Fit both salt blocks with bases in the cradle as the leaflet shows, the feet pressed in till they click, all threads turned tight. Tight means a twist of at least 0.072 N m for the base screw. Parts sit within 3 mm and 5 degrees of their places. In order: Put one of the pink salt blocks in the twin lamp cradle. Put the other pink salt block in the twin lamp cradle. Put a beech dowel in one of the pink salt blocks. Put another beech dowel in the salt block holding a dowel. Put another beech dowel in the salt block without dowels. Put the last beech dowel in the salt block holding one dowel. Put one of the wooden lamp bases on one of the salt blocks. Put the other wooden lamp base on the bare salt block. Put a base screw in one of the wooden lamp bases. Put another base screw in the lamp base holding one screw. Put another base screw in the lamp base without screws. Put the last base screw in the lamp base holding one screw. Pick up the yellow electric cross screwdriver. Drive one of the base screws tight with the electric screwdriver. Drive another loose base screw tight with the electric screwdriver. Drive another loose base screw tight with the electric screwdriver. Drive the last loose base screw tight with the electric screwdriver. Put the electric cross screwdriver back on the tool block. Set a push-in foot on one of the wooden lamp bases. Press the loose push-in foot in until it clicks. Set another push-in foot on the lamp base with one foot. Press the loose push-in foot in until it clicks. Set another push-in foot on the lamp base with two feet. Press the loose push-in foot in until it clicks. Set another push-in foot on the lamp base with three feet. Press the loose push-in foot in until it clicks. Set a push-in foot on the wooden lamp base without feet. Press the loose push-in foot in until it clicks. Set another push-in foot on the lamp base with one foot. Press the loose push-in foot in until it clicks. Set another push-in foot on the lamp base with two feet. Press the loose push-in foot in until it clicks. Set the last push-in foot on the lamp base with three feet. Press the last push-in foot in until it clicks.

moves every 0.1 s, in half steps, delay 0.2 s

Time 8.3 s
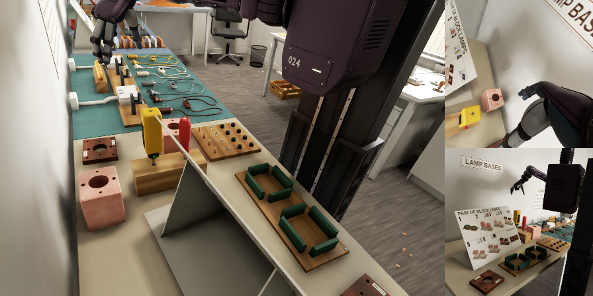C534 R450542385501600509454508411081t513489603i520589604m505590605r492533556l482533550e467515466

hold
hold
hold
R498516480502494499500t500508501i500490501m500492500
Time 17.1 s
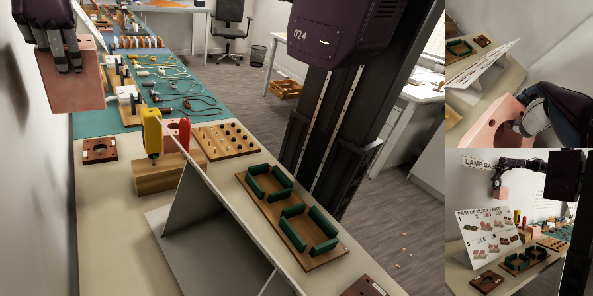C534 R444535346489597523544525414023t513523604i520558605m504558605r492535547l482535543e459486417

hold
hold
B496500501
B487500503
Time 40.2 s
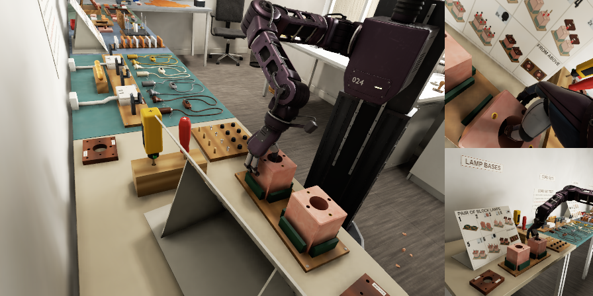C534 R537607383527595515416531456042t512512605i520567606m505567605r492534551l482533547e527530447

R502444501r500500501l500500501
R504456499r500500501l500500501
R504476499
hold
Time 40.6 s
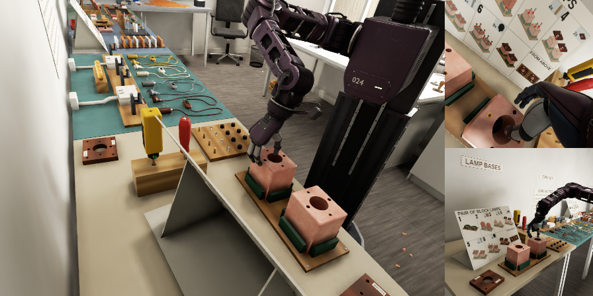C534 R537598383527595515416530456041t512513605i520566606m505566605r492534555l482533549e527526449

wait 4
R502500499
hold
R502500499
R502500499
hold
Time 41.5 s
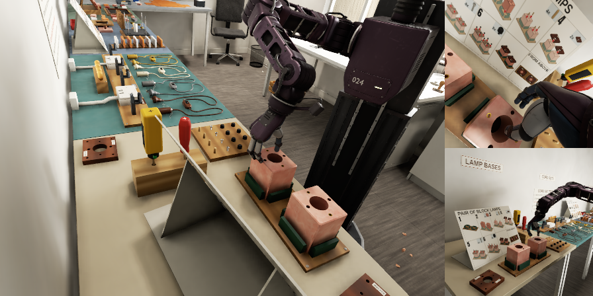C534 R537596383527595515416531456041t512513605i520566606m505566605r492534555l482533550e527525449

hold
R486494523499496502500t501505500i500494500m500495500e491490527
R468490549497492503500e481486557
R450486574495486504500t500505500i500494500m500495500e473490589
R442486587493482506500t500505500i500495500m500495500e473496610
R435486593492478508500t500504500e477504625
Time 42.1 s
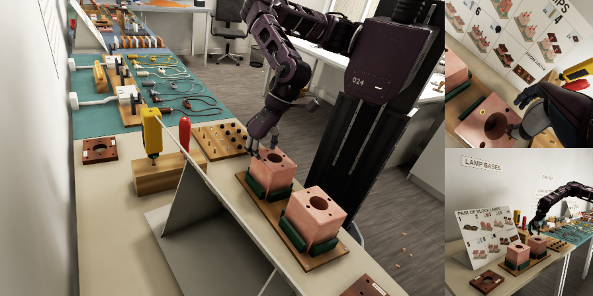C534 R534596387525596515417529453033t513516605i520561606m505562605r492534555l482533550e526523454

R435488595492474508500t500503499m500498499e487510629
R435492595492472508500t501511497i499494498m500494498r500500499l500501499e496518632
R437496595490470509500t500504499i500498499m500498499r499500500l500501500e506528631
R437500595490470509500t500508498i499496499m500496499r500501498l500500499e516540631
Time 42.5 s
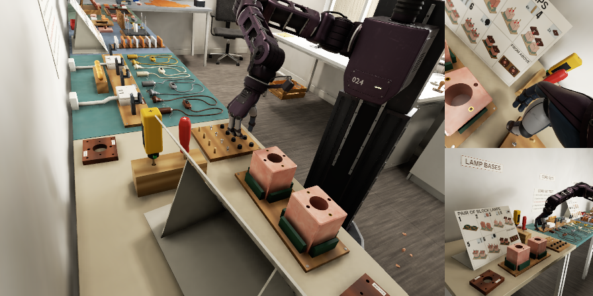C534 R521593405519597513423523440024t513521604i520556606m505557605r492534555l482533550e522523478

R436504597490470509500t499495501i500504501m500502501r500500501l500500501
R434510596490472509500
R435516593490472509500
R436528591490472509500t500498501
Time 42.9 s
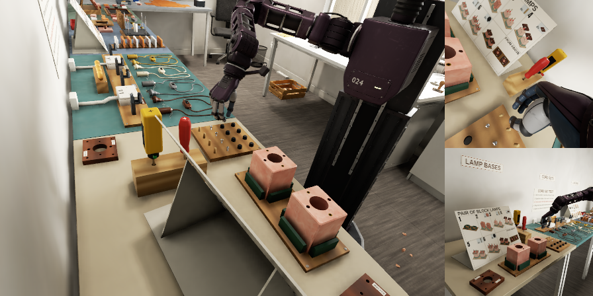C534 R508593425511599509436513424013t513528603i519553605m505554604r492534554l482533549e525531504

R441542585490474509500
R452558572494480508500
R463568554496484507500
R478568531497488505500
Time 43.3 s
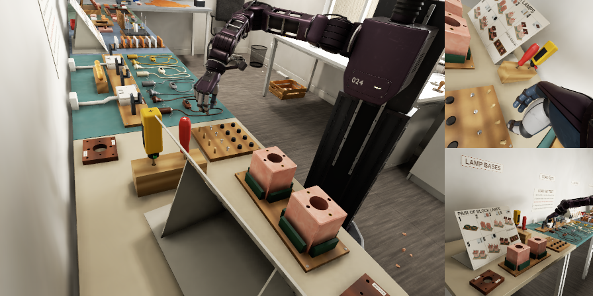C534 R495599443504600502451504413022t512522604i520557605m505556605r492534556l482533550e532538521

R489560513499492504500
R499536502
R502512499
hold
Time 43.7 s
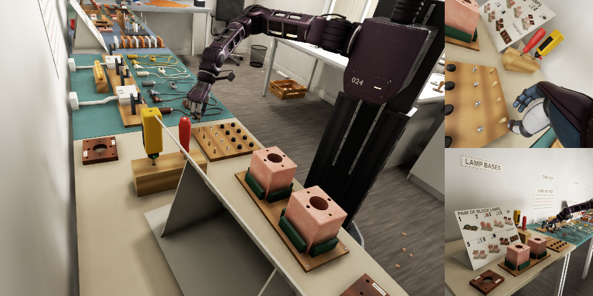C534 R489612451500600500459500409022t512522604i520557605m505556605r492534556l482533550e533541522

hold
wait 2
R503498497
hold
hold
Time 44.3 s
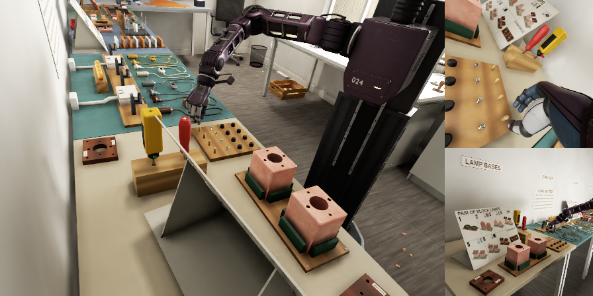C534 R489614451500600501459500409022t512522604i520557605m505556605r492534556l482533550e532541521

hold
R501516498498500501500
R503532497
R503538497
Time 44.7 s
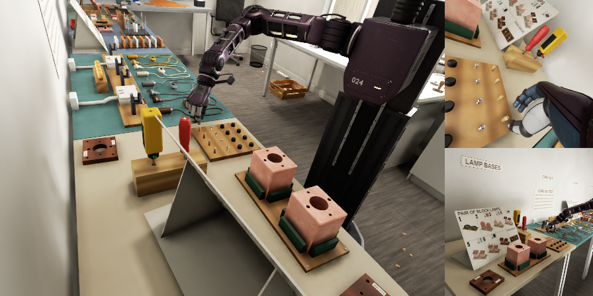C534 R490614450500600500459500409022t512522604i520557605m505556605r492534556l482533550e532541521

R501534498
R502520499500500500500
hold
hold
